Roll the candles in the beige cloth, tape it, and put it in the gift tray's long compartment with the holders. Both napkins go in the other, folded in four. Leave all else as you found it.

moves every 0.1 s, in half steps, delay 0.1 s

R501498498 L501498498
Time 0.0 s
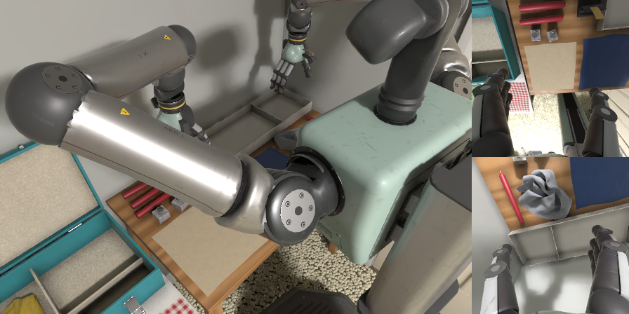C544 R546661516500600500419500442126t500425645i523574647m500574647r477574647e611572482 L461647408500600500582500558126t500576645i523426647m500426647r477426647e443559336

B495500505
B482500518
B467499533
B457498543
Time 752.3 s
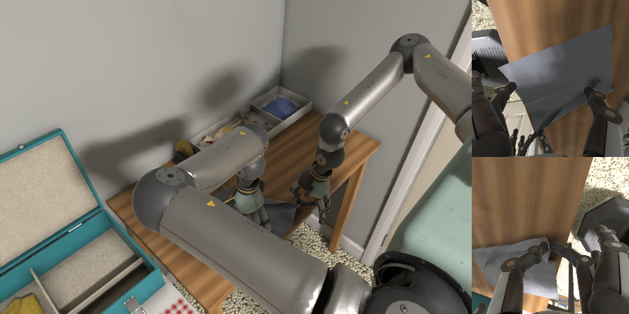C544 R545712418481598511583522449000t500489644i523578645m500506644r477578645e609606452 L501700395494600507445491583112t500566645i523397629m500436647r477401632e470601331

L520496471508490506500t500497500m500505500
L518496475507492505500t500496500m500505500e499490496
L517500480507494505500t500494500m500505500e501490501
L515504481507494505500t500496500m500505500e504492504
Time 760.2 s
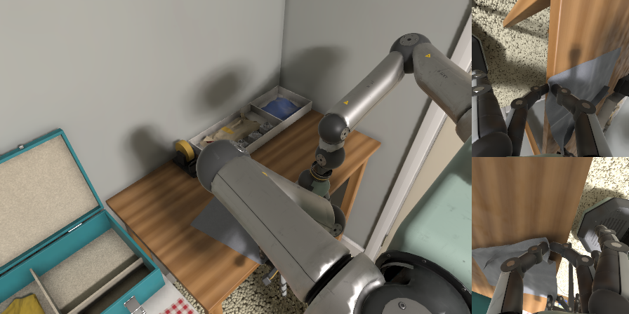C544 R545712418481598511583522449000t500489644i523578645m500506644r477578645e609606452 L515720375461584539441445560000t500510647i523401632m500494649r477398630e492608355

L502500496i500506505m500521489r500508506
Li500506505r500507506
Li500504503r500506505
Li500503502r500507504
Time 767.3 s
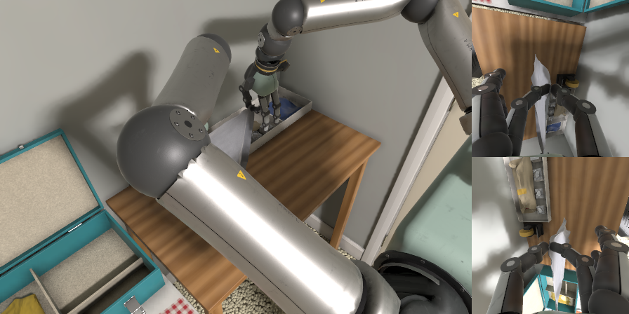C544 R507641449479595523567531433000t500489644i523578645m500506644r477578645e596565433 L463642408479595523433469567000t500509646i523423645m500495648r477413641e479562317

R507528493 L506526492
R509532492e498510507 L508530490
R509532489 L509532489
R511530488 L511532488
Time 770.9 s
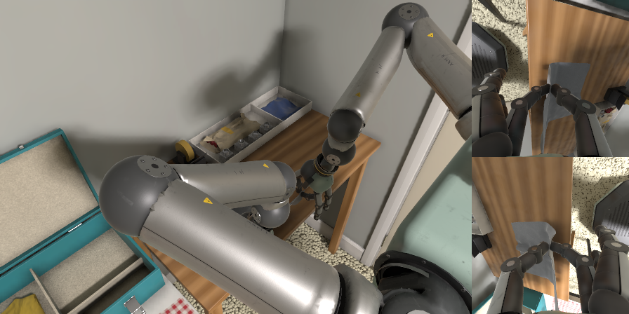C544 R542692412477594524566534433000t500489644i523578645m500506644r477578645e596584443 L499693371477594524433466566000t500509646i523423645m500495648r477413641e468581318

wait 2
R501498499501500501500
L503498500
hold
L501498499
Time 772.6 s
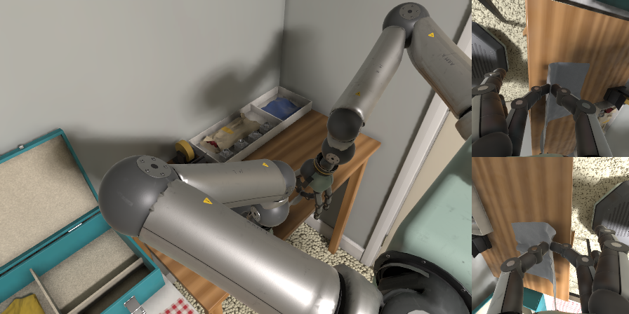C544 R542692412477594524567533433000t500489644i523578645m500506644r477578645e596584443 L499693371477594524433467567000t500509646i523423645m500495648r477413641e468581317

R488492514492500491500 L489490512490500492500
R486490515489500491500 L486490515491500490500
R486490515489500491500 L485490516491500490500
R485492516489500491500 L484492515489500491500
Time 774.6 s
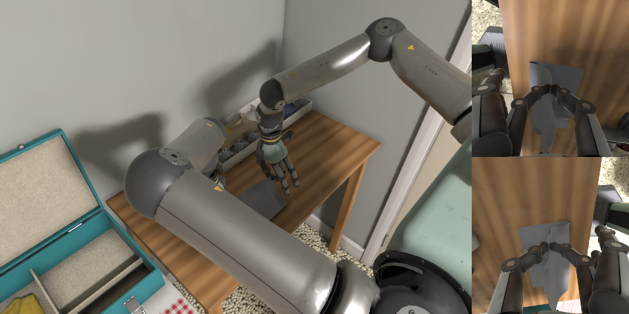C544 R521696432507600493571490430000t500489644i523578645m500506644r477578645e584592440 L479697392507600493430510571000t500509646i523423645m500495648r477413641e472589330

R484522515496500496500 L485522516496500496500
R485522513497500497500 L486522515496498496500e511540530
R488520511497500497500 L489520512e509538525
R490520509 L491520511499500499500e513532526
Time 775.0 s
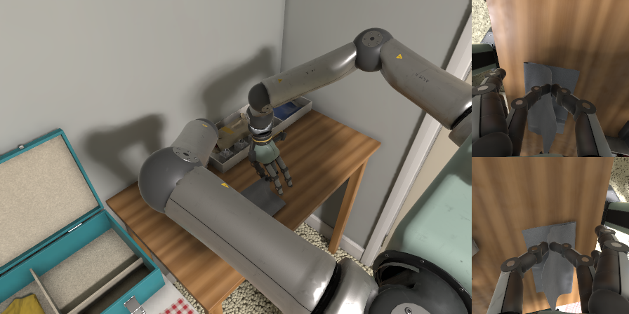C544 R517701436510599490570486430000t500489644i523578645m500506644r477578645e578596437 L475702396511599490430515570000t500509646i523423645m500495648r477413641e474595336

R490518509499500499500 L491518511499502499500
R490520509499500499500 L491520511499500499500
R488520508499500499500 L491520511499500499500
R493518507499500499500 L492520510499500499500
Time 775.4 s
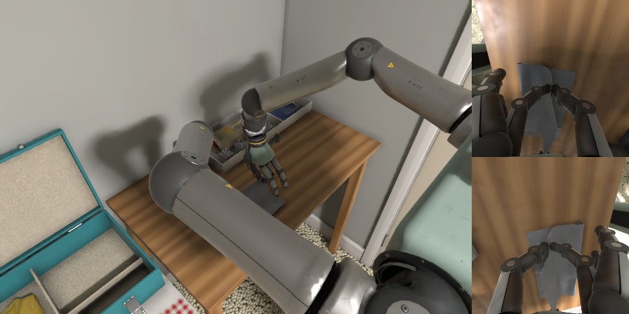C544 R514706438512599488570483431000t500489644i523578645m500506644r477578645e573601434 L473707399512599488430517570000t500509646i523423645m500495648r477413641e476600340

R494516505499500499500 L495516507499500499500
R496512504 L497510503
R499506501e489526491 L499506501e509524510
R501502499 Le508524512
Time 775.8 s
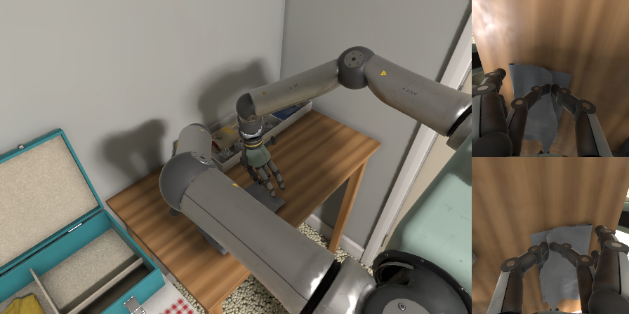C544 R512710440513598487570481431000t500489644i523578645m500506644r477578645e569604432 L471711401513598487431518570000t500509646i523423645m500495648r477413641e479604343

R503500500 L501500499
L502498496499500501500
hold
R503498497499500499500 L501498499
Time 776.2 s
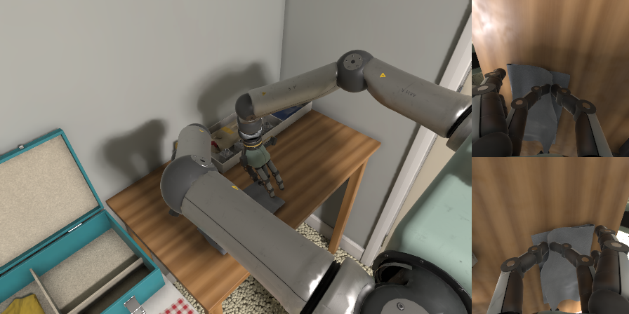C544 R512710440513598487570482431000t500489644i523578645m500506644r477578645e570606432 L471711401513598487431519570000t500509646i523423645m500495648r477413641e479606344

hold
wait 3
L503498497
hold
L502498496
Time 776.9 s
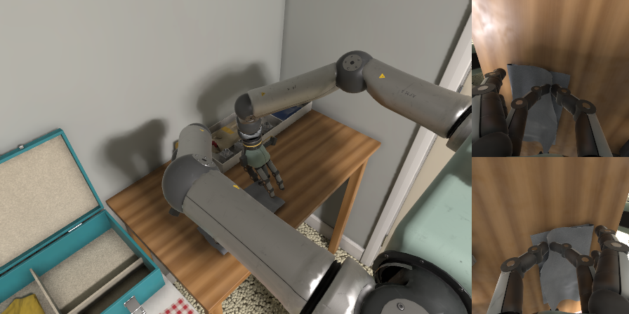C544 R512710440514598486570481431000t500489644i523578645m500506644r477578645e569606432 L471711401513598486431519570000t500509646i523423645m500495648r477413641e479606344

hold
R503498497 L503498497
hold
R501500499 L501500499
R500502500 L500502500
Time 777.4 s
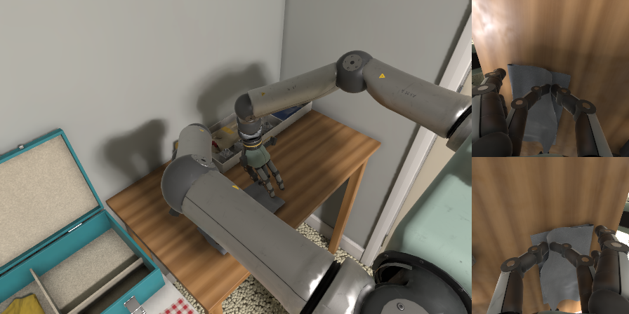C544 R512710440514598486570481431000t500489644i523578645m500506644r477578645e569606432 L471711401513598486431519570000t500509646i523423645m500495648r477413641e479606344

R496504501 L500504503
R493506504 L500506506
R491510502 L498508507
R491510502 L498510507
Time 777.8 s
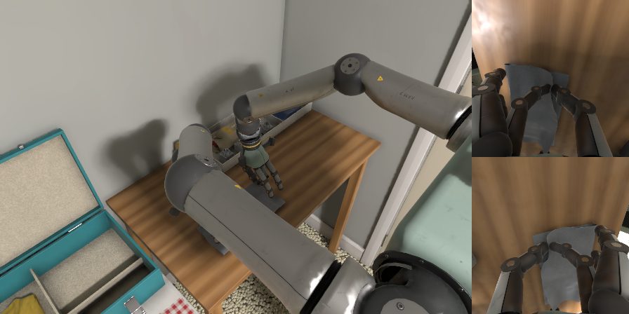C544 R511711440514598486570481431000t500489644i523578645m500506644r477578645e567608430 L471712402513598486431519570000t500509646i523423645m500495648r477413641e480607345

R494510503 L498510504
R496510501 L499508501
R499510499 L500508500
R501508499 L503508500
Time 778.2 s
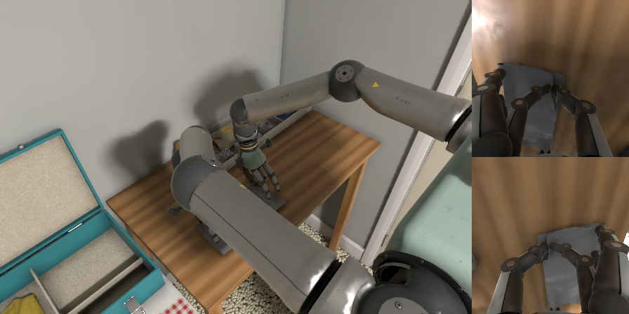C544 R509714441514598486570481431000t500489644i523578645m500506644r477578645e565611428 L470715403513598486431519570000t500509646i523423645m500495648r477413641e482610347

R501508499 L504508499
R501508499 L501508499
R501508499 L500506497
L500504497
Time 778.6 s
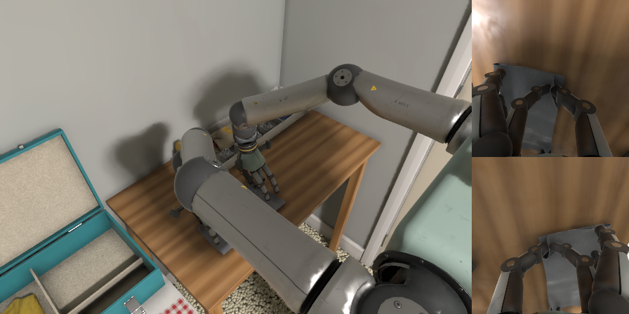C544 R509716442514598486570481431000t500489644i523578645m500506644r477578645e564613427 L470717404513598486431519570000t500509646i523423645m500495648r477413641e483611348

R503502497 L503502497
hold
hold
hold
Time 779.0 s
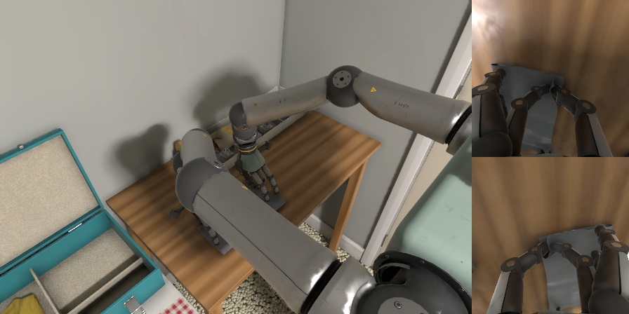C544 R509717442513598487570481431000t500489644i523578645m500506644r477578645e564613427 L470717404513598487431518570000t500509646i523423645m500495648r477413641e483612349

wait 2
R504502499 L500502497
R506502500
R507502502 L500500494
R508502503 L499500493
R511502503
R511502503 L499500496
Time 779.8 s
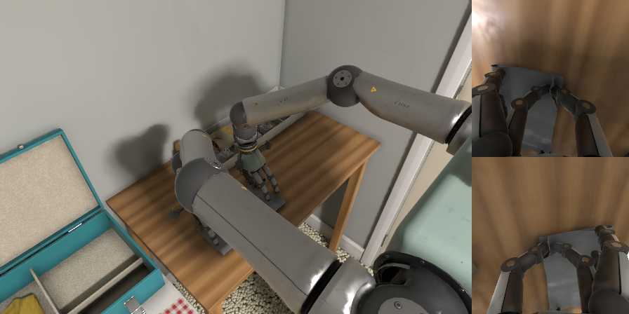C544 R509717442513598486570481431000t500489644i523578645m500506644r477578645e564613427 L469718404513598487431518570000t500509646i523423645m500495648r477413641e483612348

R511502503 L499500496
R508502503 L499500493
R507502502 L500500494
hold
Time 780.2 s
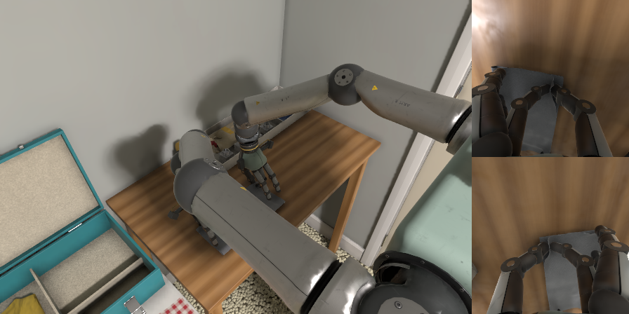C544 R510717443513598486570481431000t500490644i523578645m500506644r477578645e565613428 L469717403513598487431518570000t500509646i523423645m500495648r477413641e482612348

hold
R506500500501500501500
R506498500 L501496499503500500500
R504494499503502503500 L501494499504500502500
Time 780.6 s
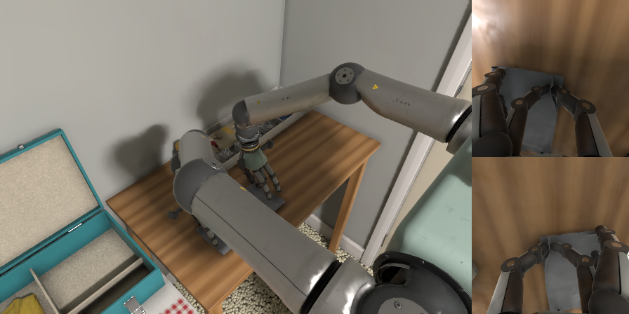C544 R510717444513598487570482431000t500489644i523578645m500506644r477578645e566613429 L469717403513598487431518570000t500509646i523423645m500495648r477413641e482612348

R502492496504500504500m500489495 L501492499503500503500
R503492497t500506498i500507497m500493497r500506497 L501490499503500503500t500491495i500493497m500513493r500496497
R501494499503500503500t500501500i500516491m500501500r500514492 L501492499503500503500t500494497i500483491m500507496r500492494
R500496500t500493501i500519489m500510502r500519489 L500496497504500504500t500501499i500477486m500497499r500486489
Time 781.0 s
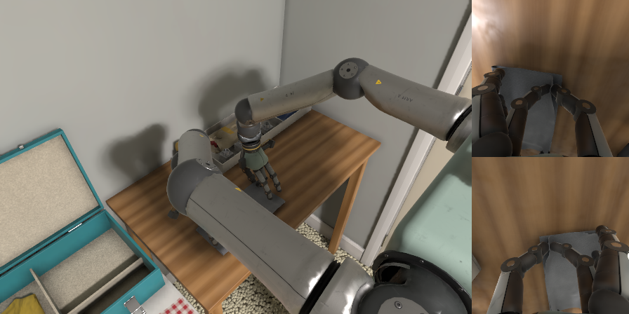C544 R511716444511599489570485430000t500489644i523581644m500506645r477580644e568611431 L469716403511599489430515570000t500509646i523419644m500495647r477413641e480610346

R501496501505500503500t500496501i500515490m500507502r500515490 L500498497504500504500t500498499i500482487m500500499
Rt500493501i500511491m500509502r500511492 Lt500502499i500490492m500497499
R501496499503500503500t500497501i500507494m500503501r500508494 L500496500503500503500t500500499i500495496m500499499
R500498500t500495500m500505500 Lt500504499m500495499r500494495
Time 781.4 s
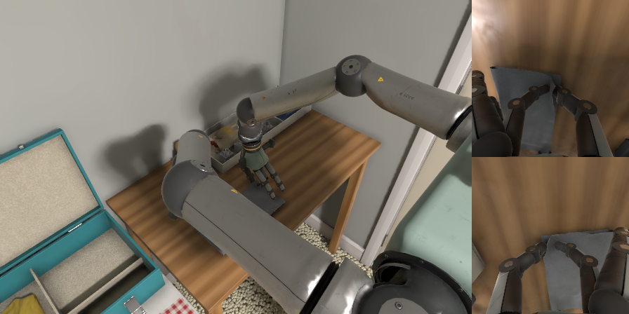C544 R510716444509599492570488430013t500484645i523599632m500515647r477598632e570610432 L468716403509599491430512570000t500510645i523399630m500492647r477403634e478609344

R500498500501500501500t500498500m500501500 L500498500t500502500m500498500r500494495
R500498500t500495500m500504500 L500498500501500501500t500505500m500496500r500496496
R500498500501500501500t500498500m500501500 L500498500t500503500r500497497
Rt500495500m500505500 Lt500506500m500495500
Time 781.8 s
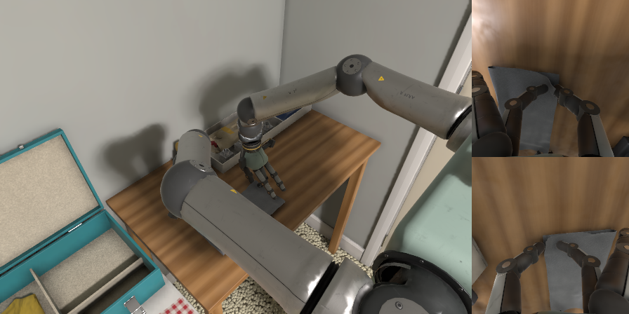C544 R510716445508599493571489430019t500481645i523602629m500518647r477603629e570609433 L468716404507599492430510571006t500513645i523398629m500488646r477399630e478608343

R501498499t500499500m500501500 L501498499501500501500t500502500m500498500
R500496500501500501500t500496500m500504500 L500498500t500505500m500496500
R500498500t500499500m500501500 Lt500502500m500498500
Rt500495500m500505500 L500498500t500505500m500495500
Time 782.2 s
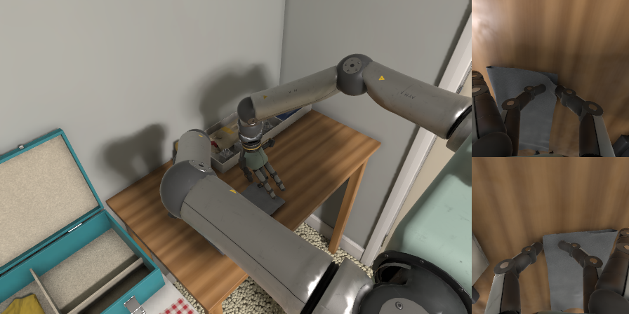C544 R509715445507600493571491430025t500478645i523602629m500521647r477603629e570609433 L467716405506600493430509571014t500517645i523398630m500485646r477397629e478608343

R501498499t500499500m500501500 Lt500502500m500498500
R500498500t500496500m500504500 L501498499503500500500t500505500m500495500
R500498500501500501500t500499500m500501500 Lt500502500m500498500
Rt500495500m500504500 L500498497t500505500m500495500
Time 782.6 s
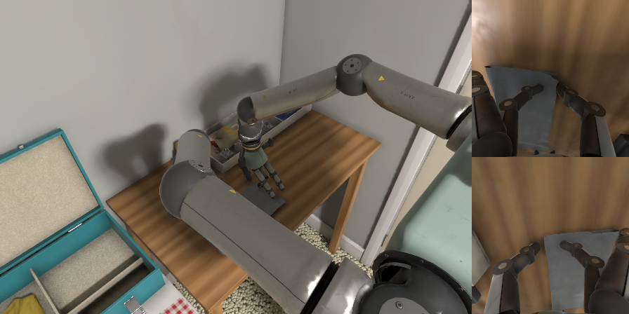C544 R509716446507600494571491430031t500475645i523602629m500524647r477603629e570609433 L467716405507600494430509571022t500521645i523398630m500481646r477397629e478608343

Lt500507500m500493500
R503498500m500503500 Lt500508500m500493500
L501498499
hold
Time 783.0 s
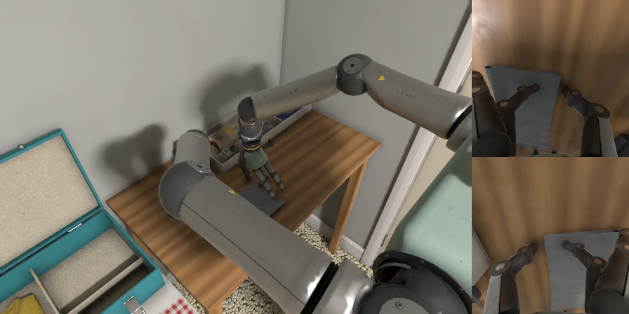C544 R509716445506600494571491430038t500471645i523602629m500527647r477603629e570609433 L467716405507600494430509571035t500527645i523398630m500474646r477397629e477608343

hold
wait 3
R503492497 L502494496
R502486496501502501500 L500488494501500501500
R503478495503502503500 L499478493
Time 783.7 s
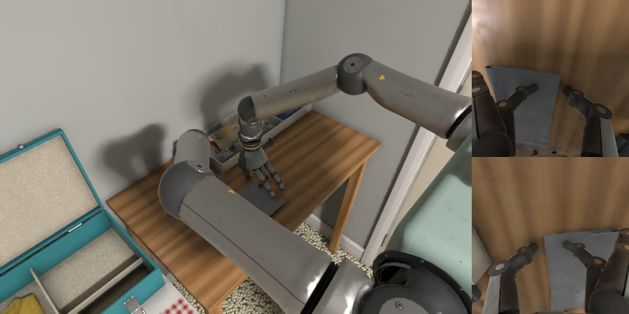C544 R509715445506600494571492430039t500470645i523602629m500528647r477603629e570609433 L467715405506600494430509571039t500530645i523398630m500473646r477397629e477608343

R505474493 L500472492503500503500
R503472495503502503500 L499470490503500503500
R502474493503504503500 L498470486503500503500
R502476490504506502500 L497470479504500504500
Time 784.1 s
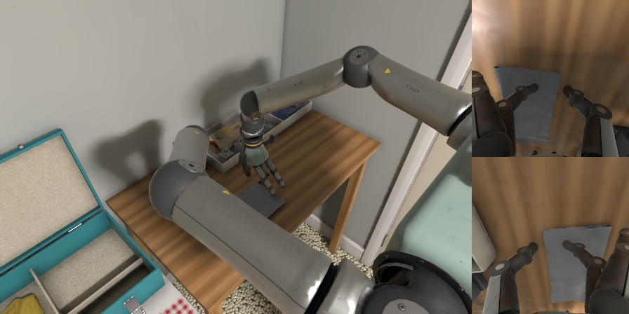C544 R509710444504600496570495428039t500470645i523602629m500528647r477603629e573605435 L466710403504600496430506571039t500530645i523398630m500473646r477397629e475604339

R501478486503508500500 L495470467504500504500
R500480479501512501500 L491464454504500504500
R500480476503514503500 L489462443505500506500
R500480476504518502500 L488462436507500505500
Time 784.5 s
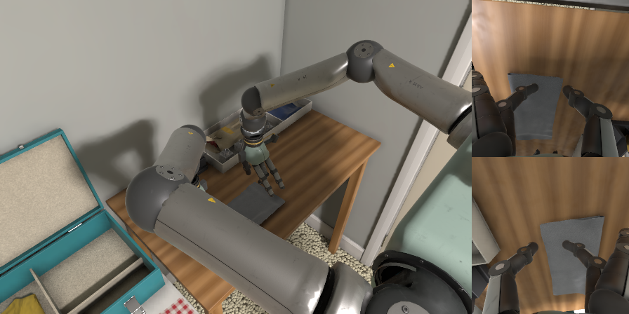C544 R509705441502600498564497423039t500470645i523602629m500528647r477603629e575602436 L464703395501600499429501571039t500530645i523398630m500473646r477397629e469598330

R499480474503520503500 L487462431507500505500
R497482476503518503500 L487466434504500504500
R498486480501516501500 L490472444504500504500
R499490484500512500500 L495480459503500503500
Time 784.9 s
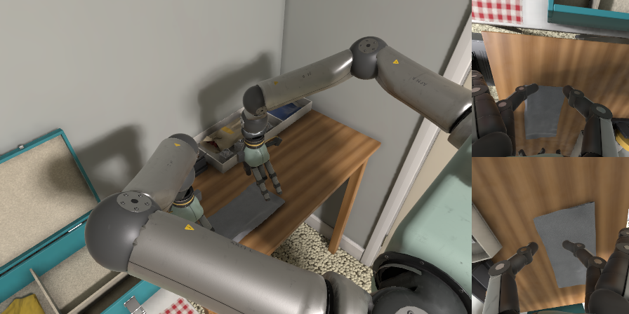C544 R508702437500600500554500416039t500470645i523602629m500528647r477603629e577601437 L461696383497600504429495571039t500530645i523398630m500473646r477397629e463592312

R501494489500508500500 L497486473501500501500
L499492487
L502496496
hold
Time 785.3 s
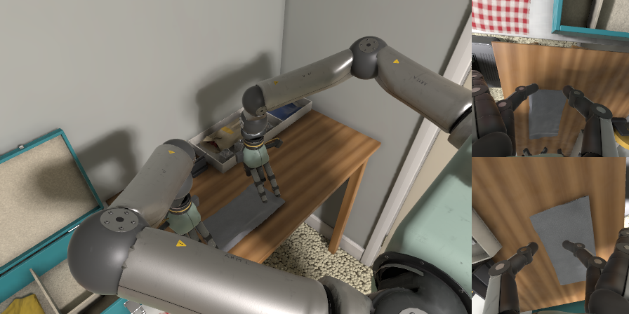C544 R508701435500600500548500413039t500470645i523602629m500528647r477603629e577600437 L460693376496600505430493571039t500530645i523398630m500473646r477397629e461590304

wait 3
L500498500
hold
hold
L503498500
hold
hold
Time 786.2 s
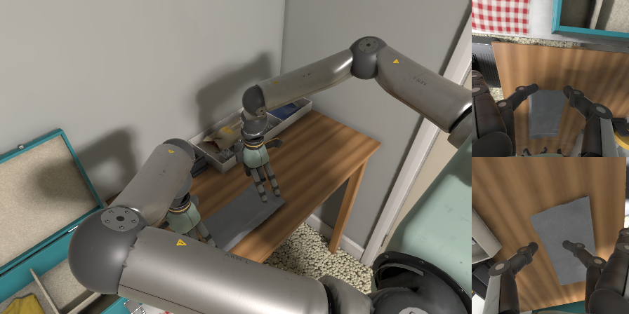C544 R508701435500600500549500413039t500470645i523602629m500528647r477603629e577600437 L460693377496600505429493571039t500530645i523398630m500473646r477397629e461590305

Rt500493502i500496503m500507502r500496503
Rt500478504i500487509m500518503r500487510
Rt500463502i500478514m500535502r500478514
Rt500463499i500477514m500536499r500476514
Rt500470496i500483509r500482509
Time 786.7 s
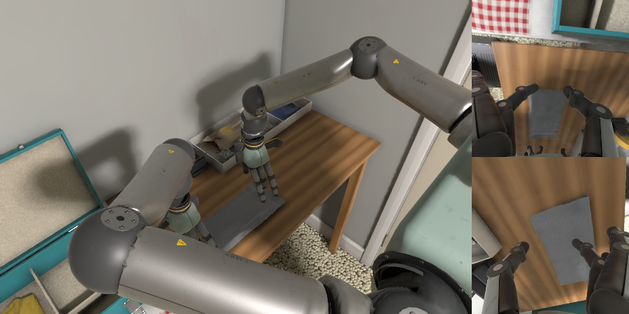C544 R508701435500600500549500413087t500447649i523587640m500552651r477587640e577600437 L460693377496600505429493571039t500530645i523398630m500473646r477397629e461590305

Rt500483496m500516496
Rm500508498
hold
Rt500499499i500498500m500501499r500498500
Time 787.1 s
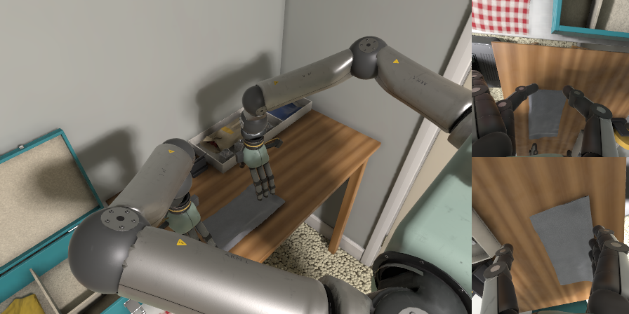C544 R508701435500600500549500413126t500427646i523575646m500572647r477574646e577600437 L460693377496600505429493571039t500530645i523398630m500473646r477397629e461590305

R500498497500504500500t500502501i500497501m500497501r500497501
R500498494500506500500t500500499i500498500m500499500r500498500
R498498491500512500500t500502501i500498501m500499501r500499501
R496500490500518500500t500505502i500497501m500498501r500497501
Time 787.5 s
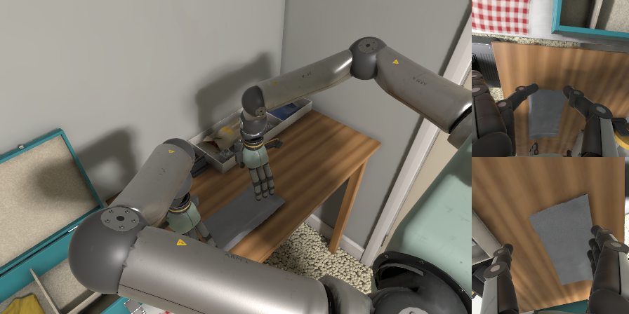C544 R507701434500600500546500411126t500427646i523572647m500572647r477572647e576601437 L460693377496600505429493571039t500530645i523398630m500473646r477397629e461590305

R495500486500522500500t500500499i500501500m500500499r500501500
R495500483500526500500t500502500i500499500m500499500r500498500
R494500481500530500500t500498498i500500499m500501499r500500499
R491500478500534500500t500501499i500498499m500498499r500498499
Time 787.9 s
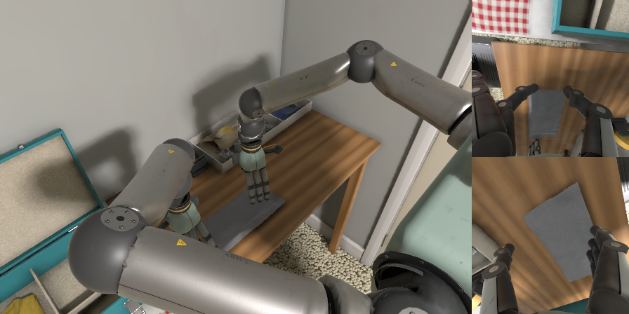C544 R506701431501600500531500405125t500429646i523571647m500571647r477571647e575602436 L460693377496600505429493571039t500530645i523398630m500473646r477397629e461590305

R491502478500536500500t500502500i500499500m500498500r500500501
R488502478501538501500t500501500m500499500r500499500e485508489
R491502478500538500500e480498483
R491502478500538500500t500503501i500497501m500498501r500497500e480498483
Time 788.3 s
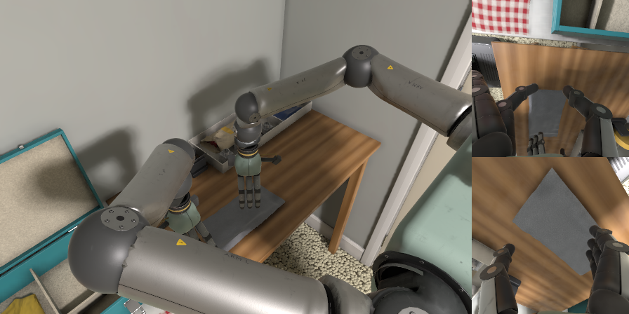C544 R503702426500600500501500400122t500430645i523570647m500570647r477569647e572604434 L460693377496600505429493571039t500530645i523398630m500473646r477397629e461590305

R490502480500536500500t500500499i500499500m500499500r500500499e482508486
R490502480499534501500t500502500i500497500m500497500r500498500e489510491
R494504481499534501500t500502500i500499500m500499500r500499500
R494502484500530500500t500500499i500500499r500499500
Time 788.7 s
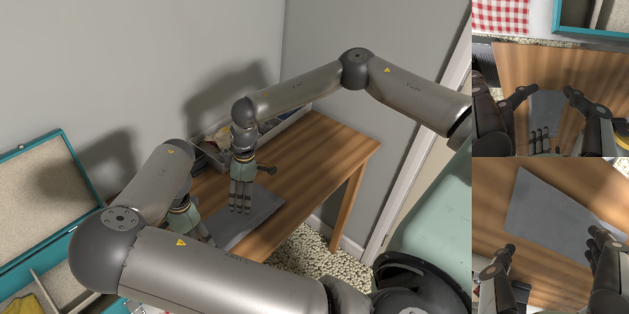C544 R500703422500600499474499404118t500431645i523567647m500567647r477567647e570605432 L460693377496600505429493571039t500530645i523398630m500473646r477397629e461590305

R495502486500526500500t500501500r500501500e486502488
R495504486501524501500t500502501i500499500m500498500r500498500e488504489
R495506488501524501500t500501500i500499500m500500499r500499500
R496510490500524500500r500501500
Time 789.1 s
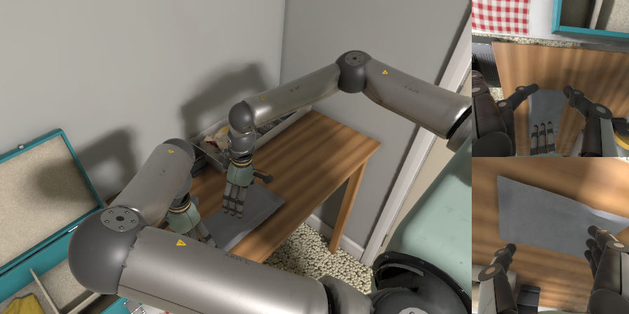C544 R499703419500600499457499410118t500432645i523567647m500567647r477567647e568606430 L460693377496600505429493571039t500530645i523398630m500473646r477397629e461590305

R496512490500524500500t500503500i500498500m500500501r500499500e488508489
R496514490500524500500t500500499i500499500m500499500r500499500e488500489
R496514490500522500500t500501500m500498500r500499500e488506489
R498516491500518500500t500505502i500497501m500495501r500498501
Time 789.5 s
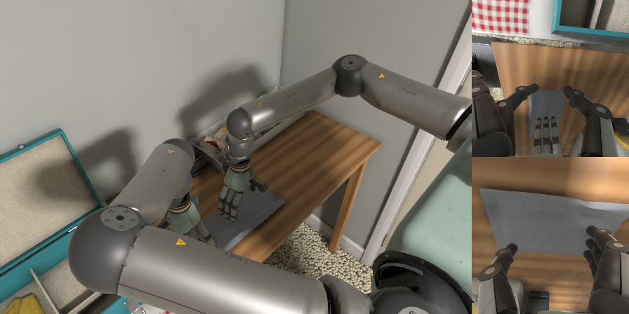C544 R497706417500600499441499419115t500434645i523565647m500567647r477566647e566607429 L460693377496600505429493571039t500530645i523398630m500473646r477397629e461590305

R498518491500516500500t500500499i500499500m500499500r500499500
R500516494501514501500t500501500
R502514496501510501500t500504500i500498500m500499500r500498500
R503514497t500498500i500501500m500501500r500502500
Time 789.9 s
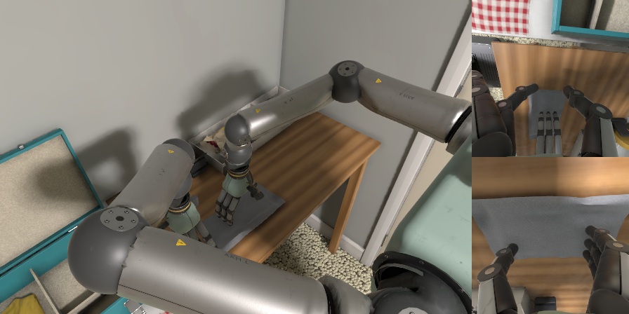C544 R496710415500600500431500428111t500436645i523564647m500564647r477564647e564610427 L460693377496600505429493571039t500530645i523398630m500473646r477397629e461590305

R501512499500502500500m500500499r500500499
R503512500
R503512500
R503512500
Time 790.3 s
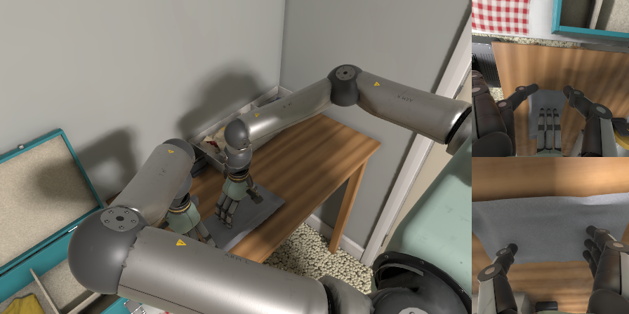C544 R496713415500600500429500429112t500435645i523565647m500564647r477564647e564613427 L460693377496600505429493571039t500530645i523398630m500473646r477397629e461590305

R503512500
R503512500
R503508500
R503506497
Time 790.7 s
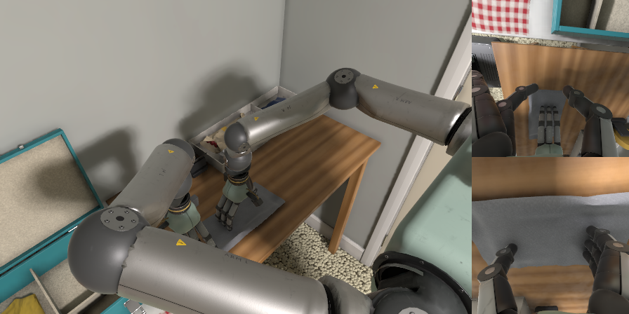C544 R496717415500600500429500429112t500434645i523565647m500564646r477564646e563615426 L460693377496600505429493571039t500530645i523398630m500473646r477397629e461590305

hold
R503500500
hold
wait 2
R504500499500498500500
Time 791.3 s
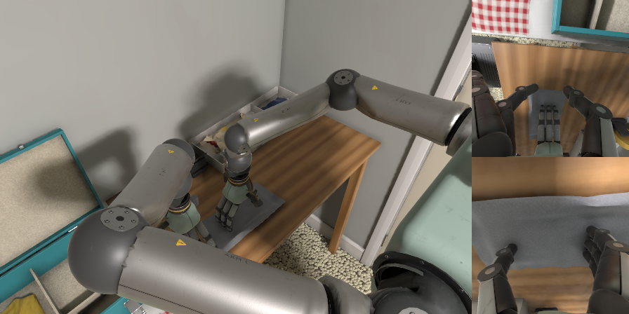C544 R496717415500600500429500429112t500434645i523565647m500564646r477564646e563615426 L460693377496600505429493571039t500530645i523398630m500473646r477397629e461590305

R506500500500494500500
R507498502500490500500
R510498505500484500500t500500499
R511498506500480500500i500499499
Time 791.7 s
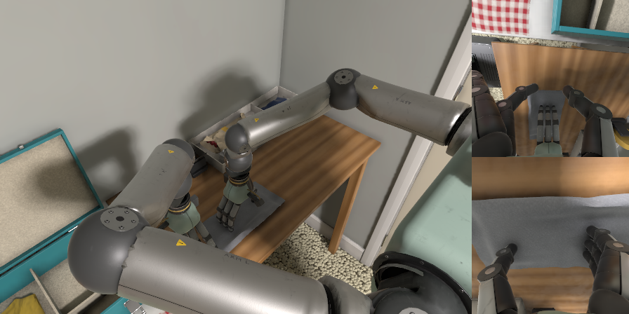C544 R496717415500600500433500426112t500434645i523565647m500564646r477564646e563615426 L460693377496600505429493571039t500530645i523398630m500473646r477397629e461590305

R510498508500478500500
R511498509500476500500
R512498508500474500500
R514498506500472500500
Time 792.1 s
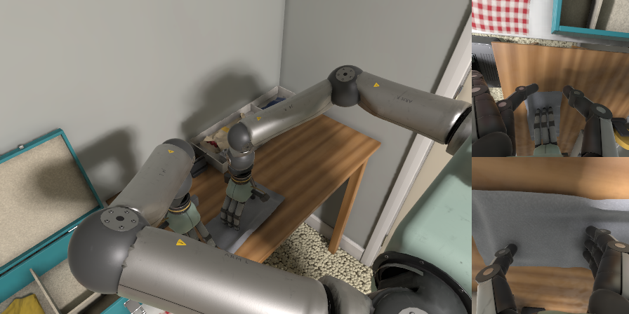C544 R498718417500600500445500416112t500434645i523564646m500564646r477564646e564614428 L460693377496600505429493571039t500530645i523398630m500473646r477397629e461590305

R514498506500470500500
R514498509500472500500
R514498509500472500500e501486501
R512498508500474500500
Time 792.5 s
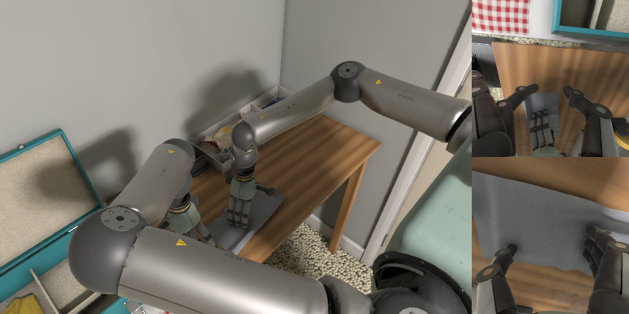C544 R501718419500600500467500406112t500434645i523564646m500564646r477564646e566612429 L460693377496600505429493571039t500530645i523398630m500473646r477397629e461590305

R511498506501476501500
R511500506500476500500
R514498509500474500500
R514498506500474500500
